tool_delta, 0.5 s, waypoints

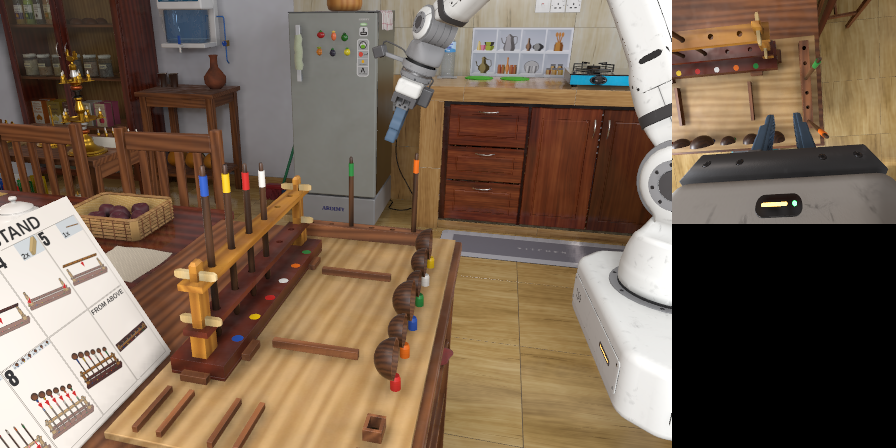R 115 256 1168, -33 94 9, 27 1 96, 26. Base. Camera 542, 0 36 93, 100 1 0

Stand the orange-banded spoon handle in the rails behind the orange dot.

R431576517500500500500 B500500500
